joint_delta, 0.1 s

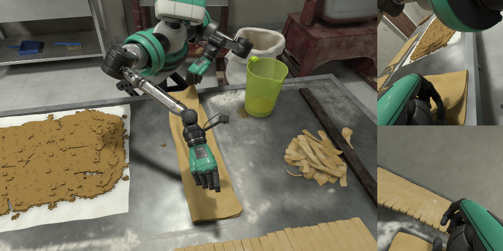R joints -16 126 16 78 58 -35 94, 717 -575 101, 45 -15 -88, 59 -69 42, 13, tips 17 27 107, 17 66 108, 7 43 74, -10 40 66, -22 39 59. L joints 89 15 -61 119 86 -75 -7, 338 -137 60, -3 -13 -99, 23 96 -13, 0, tips 18 -35 108, 19 -49 108, 7 -45 63, -10 -43 56, -22 -42 51. Torso joints 86. Camera 901 -980 783, -41 59 -70, 82 57 -1

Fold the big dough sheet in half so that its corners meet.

R500501500500501500500501t500500500i500500500m499501500r500500500l500500500 L523478509523502488554501t502482489i504515488m500500500r500500500l500500500
